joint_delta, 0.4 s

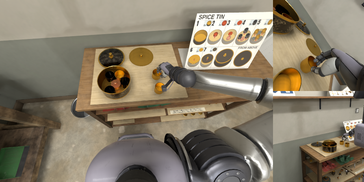R joints 128 75 29 133 23 35 -104, 457 -170 80, 25 8 -97, 92 30 26, 13, tips 13 27 105, 20 52 106, 5 51 105, -8 34 55. Torso joints 791. Base. Head -5 64. Camera 112 -7 593, 44 -4 -90, -9 -100 0

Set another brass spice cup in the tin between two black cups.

R467489512490466497532501t500500500i500500499m500500500r500500500 B500500500 E500500
